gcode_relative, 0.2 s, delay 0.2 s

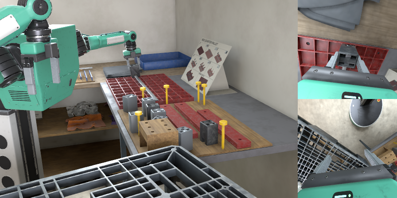R 327 -384 338, 0 0 -100, 0 100 0, 110. L 110 960 89, 6 10 -99, 86 49 10, 55. Base. Camera 888 -1210 576, -29 91 -29, 96 29 -4

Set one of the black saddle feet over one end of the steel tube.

T1 G91 G1 X0.4 Y0.8 Z0.1
T2 G91 G1 X0.8 Y-3.5 Z-2.2 A-0.7 B0.4 C0.0 S45.3
